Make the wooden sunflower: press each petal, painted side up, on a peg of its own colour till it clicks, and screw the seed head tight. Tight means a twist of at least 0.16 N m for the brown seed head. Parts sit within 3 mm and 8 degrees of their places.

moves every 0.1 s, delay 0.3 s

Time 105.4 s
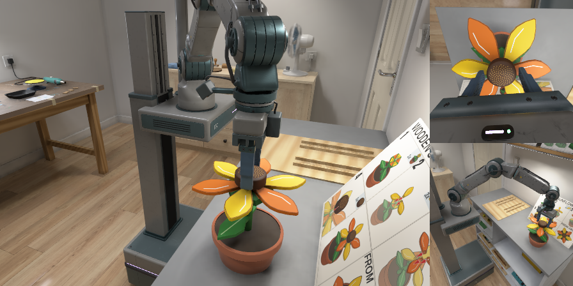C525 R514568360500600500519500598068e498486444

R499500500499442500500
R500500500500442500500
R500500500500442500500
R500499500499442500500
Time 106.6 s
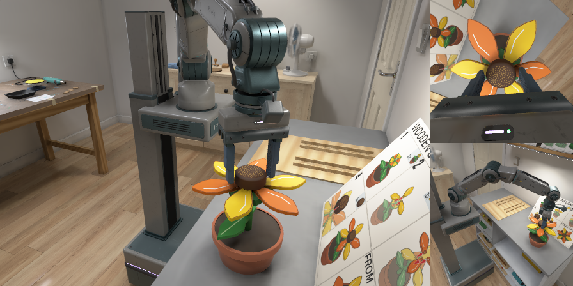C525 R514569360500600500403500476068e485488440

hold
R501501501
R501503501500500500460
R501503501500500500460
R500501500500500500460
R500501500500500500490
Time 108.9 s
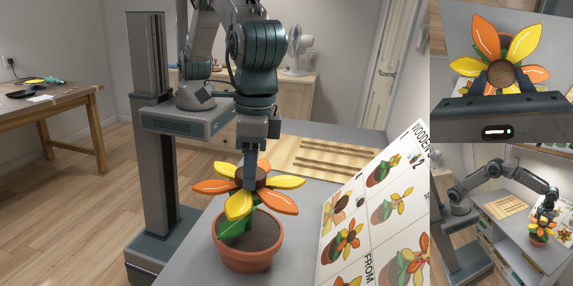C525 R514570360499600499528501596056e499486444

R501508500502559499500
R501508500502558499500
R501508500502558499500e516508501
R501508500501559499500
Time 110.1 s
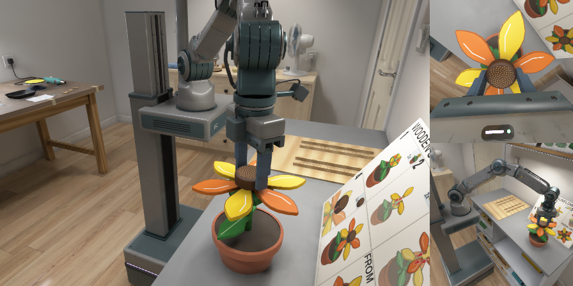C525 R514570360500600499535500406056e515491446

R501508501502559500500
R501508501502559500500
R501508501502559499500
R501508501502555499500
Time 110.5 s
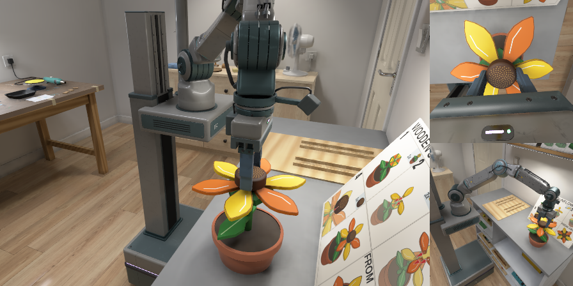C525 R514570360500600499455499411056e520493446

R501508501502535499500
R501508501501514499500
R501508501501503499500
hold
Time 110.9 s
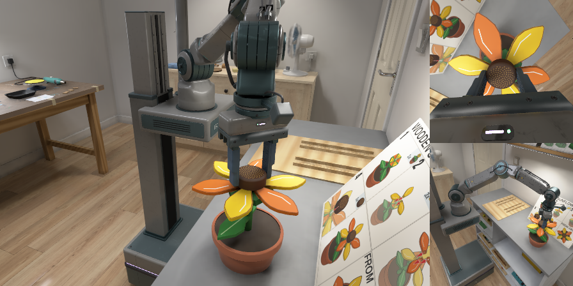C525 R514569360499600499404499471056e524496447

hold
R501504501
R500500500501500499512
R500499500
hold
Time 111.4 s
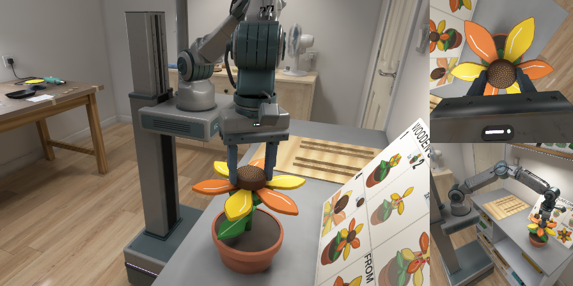C525 R514569360499600499401499483056e524496447

hold
R501500500500497500500
R501500500500477500500
R500500500500456500500e495497499
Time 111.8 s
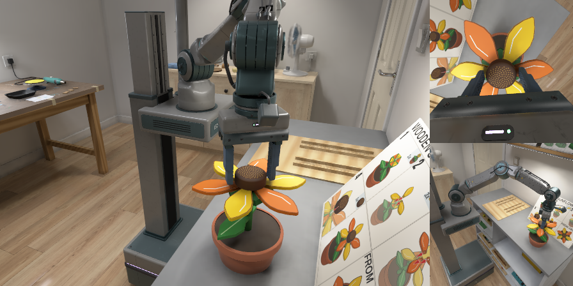C525 R514569360500600500401500483068e524496447

R499499500499444500500
R499500500499442500500
R500500501500442500500
R500500500500442500500
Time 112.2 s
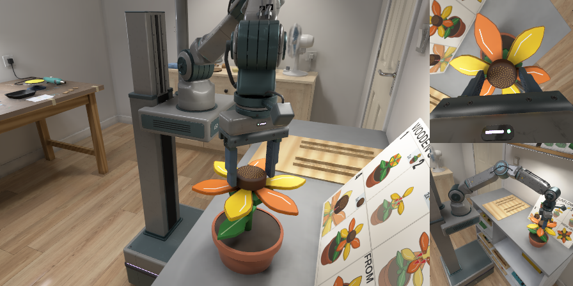C525 R515569360500600500411500454068e523496446

R500500500499442500500
R500499500499442499500
R500499501500442499500
R500500500500442500500
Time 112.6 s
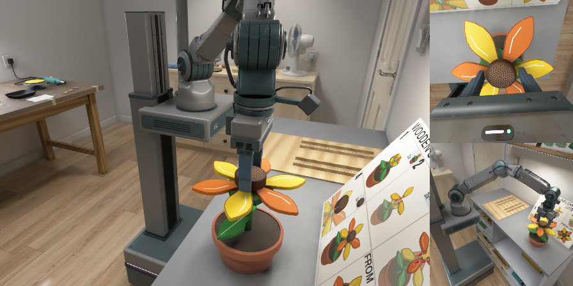C525 R514569360500600500474500403068e519493446

R501500500499442500500
R500499500499443500500
R500499500499443500500
R500500500500442500500
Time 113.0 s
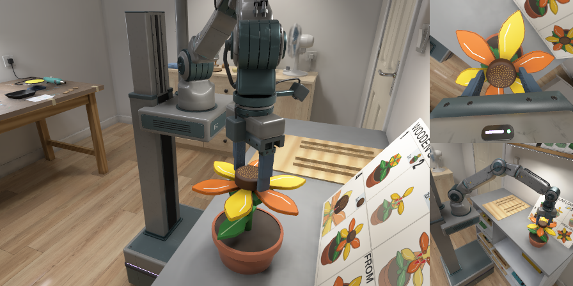C525 R514569360500600500554500416068e513490446

R500500500500442500500
R500500500499442500500
R499500500499442500500
R500500501499442500500
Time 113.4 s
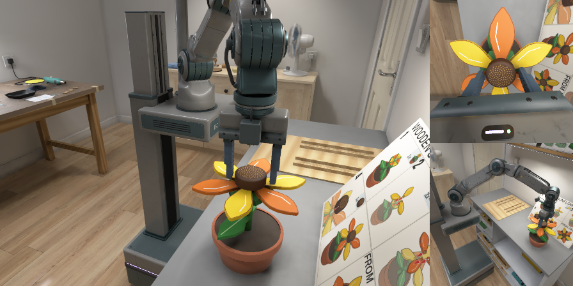C525 R514569360500600500598500482068e508488445

R500499500500442500500
R500499500500442500500
R499499500499442500500
R500500500499442500500
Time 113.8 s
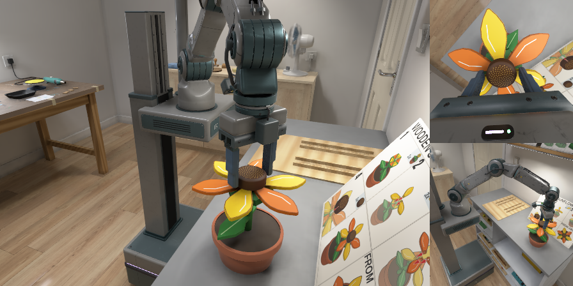C525 R514569360500600500580500561068e503486444

R500500500500442500500
R500500500500443500500
R500500500499443500500
R500499501499442500500
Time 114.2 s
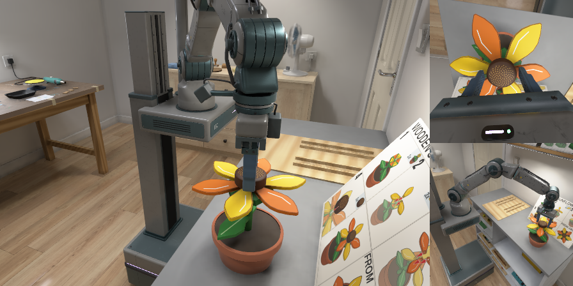C525 R514569360500600500509500600068e498486443

R500500500499442500500
R499500499500442500500
R500500500500442500500
R500500500499445500500
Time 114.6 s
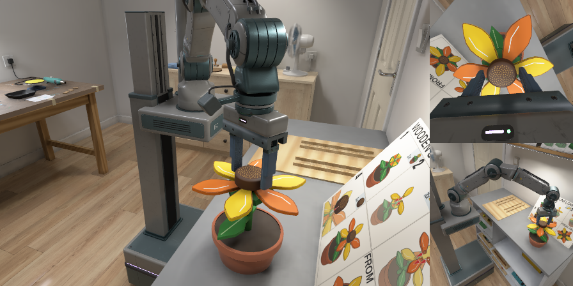C525 R514569360500600500433500574068e492486442

R501502501499458500500
R501503501500473500500
R501502500500486500500
R500501499
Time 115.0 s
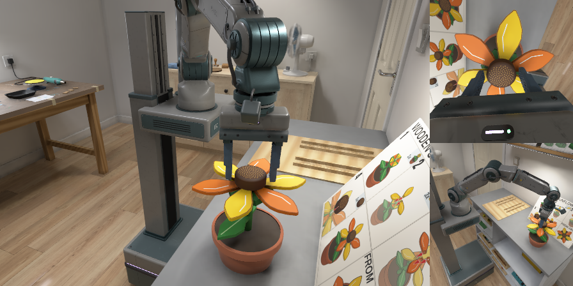C525 R514569360500600500400500502068e487487441

R500500500
hold
R500500500500501500460
R500499500500500500460
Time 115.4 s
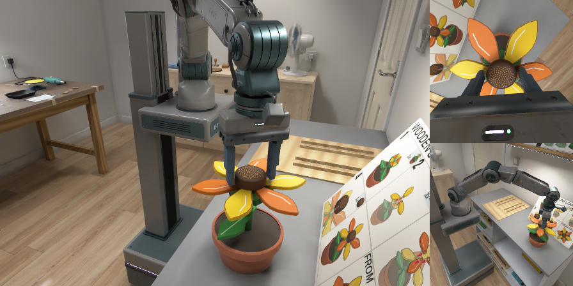C525 R515570360500600500403500476068e486488440

R500500500500500500460
R500500500500500500490
R500500500500502500490
R500502500500508500490
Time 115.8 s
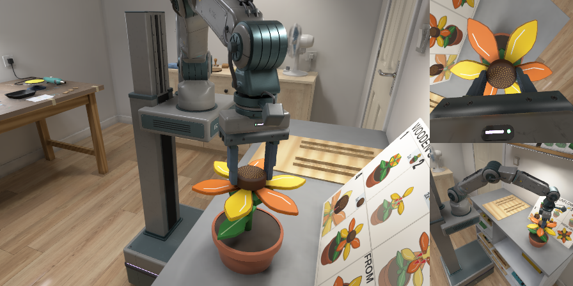C525 R515570360500600500403500476056e486488440

R500504500500518500500
R500505500501535499500
R500505500501549499500
R501505500501557499500
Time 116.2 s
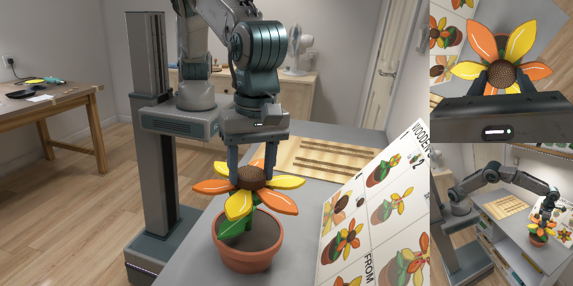C525 R515570360500600500402500480056e486488440

R501505500501559499500
R501505500501559499500
R501505500501559499500
R501505500501559500500
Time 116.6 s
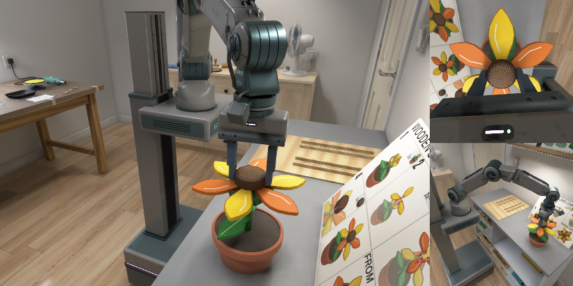C525 R514570360500600500409500541056e490487441

R502505500501559500500
R502505500501559500500
R502505500501559500500
R502505500501559500500
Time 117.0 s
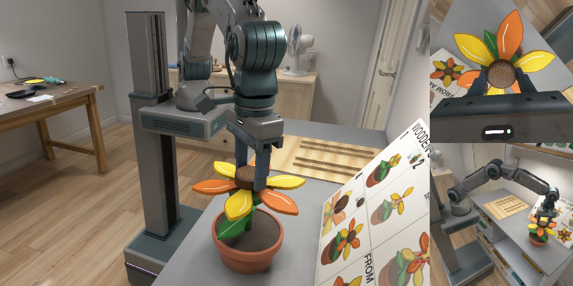C525 R514570360500600500469500595056e495487442

R502506499501559499500
R502506499501559499500
R502506499502559499500
R502506499502559499500
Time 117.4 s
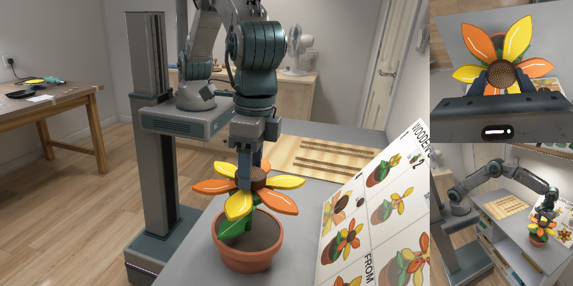C525 R514570360500600499550501587056e501486444

R502506499502557499500
R501505499501544499500
R501505499501533499500
R501505499500536499500
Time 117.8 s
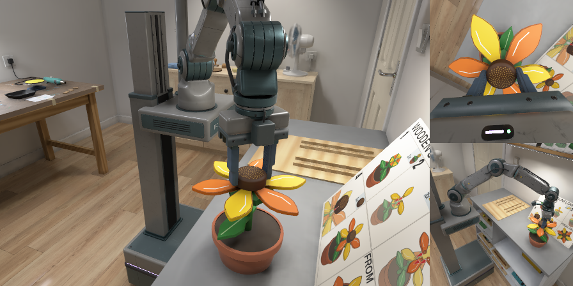C525 R514570360499600499598501522056e506487445

R501505499500547499500
R501505499500553499500e514506501
R501505499500555499500
R501505499501555499500
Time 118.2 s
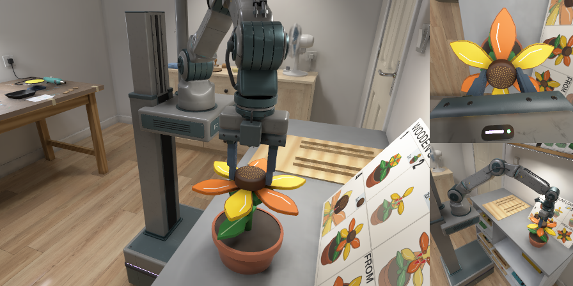C525 R514570360499600500594501465056e510488445

R500505499501555499500
R500505499500555500500
R500505499500555500500
R500505500501556500500
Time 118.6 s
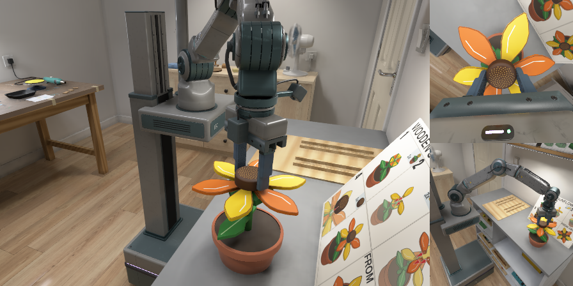C525 R514570360499600500544500410056e515491446

R500505500501556500500
R500505500501555500500
R500506500502555500500
R500506500502555500500
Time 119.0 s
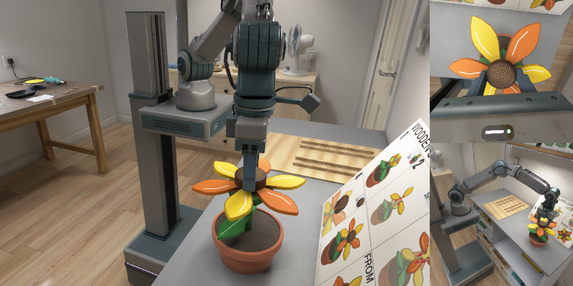C525 R514570360500600500468500405056e519493446

R500506500502552500500
R500506500501534500500
hold
hold
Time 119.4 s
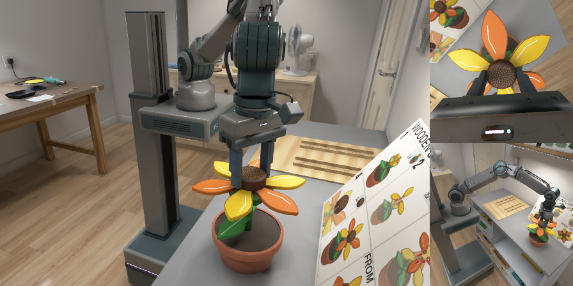C525 R514570360500600499411499455056e523496447

hold
R500503500
R500500500501500499512
hold
R500499500
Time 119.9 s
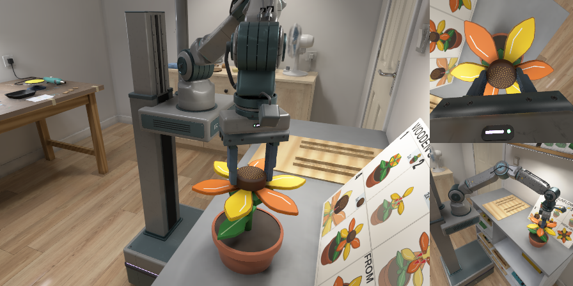C525 R514570360499600499401499483056e524497447

hold
R500499500500497500500
R500500500500478500500e499499500
R500500500500456500500
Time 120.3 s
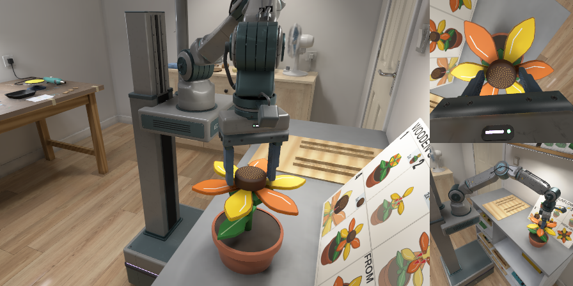C525 R514570360500600500401500483068e524497446

R500500500499444500500
R500500500499442500500
R500500501499443500500
R500499500499443500500
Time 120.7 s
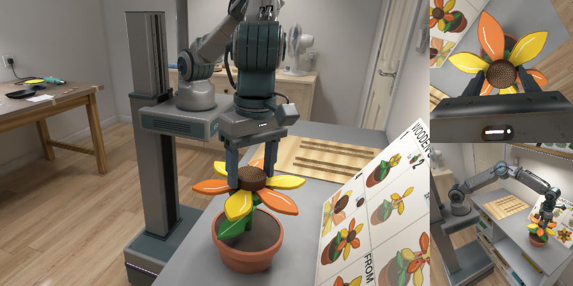C525 R515570360500600500416500445068e523496446

R499499500500442500500
R500499500500442500500
R500500500500442499500
R500500501500442499500
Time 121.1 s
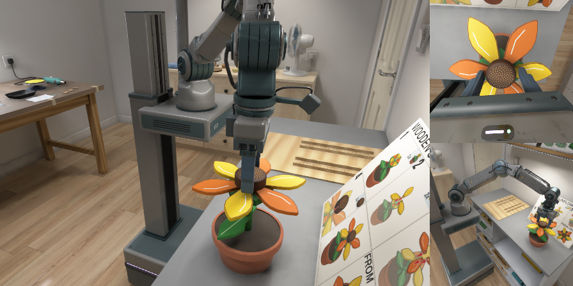C525 R514570360500600500483500401068e519492446

R500500500499442500500
R500499500499443500500
R500500500499443500500
R500500500499442500500
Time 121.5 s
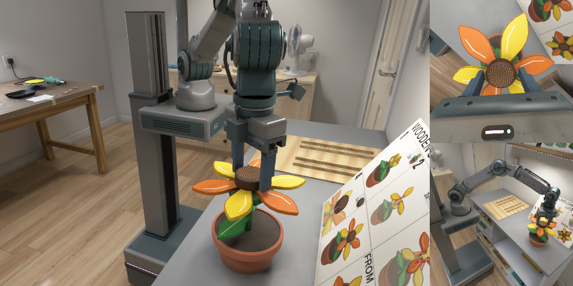C525 R514570360500600500562500421068e513490445

R500500500500442500500
R500499500500442500500
R500500500499443500500
R500500500499443500500
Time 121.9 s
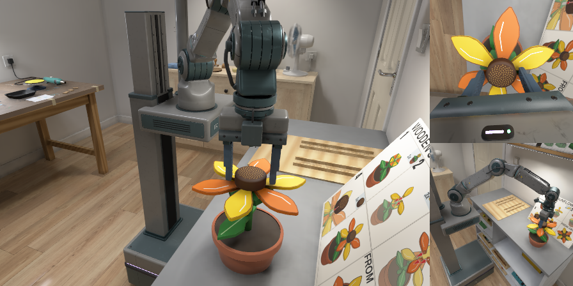C525 R514570360500600500600500492068e508488445

R500499501500442500500
R499499500500442500500
R499499500499443500500
R500500500499443500500
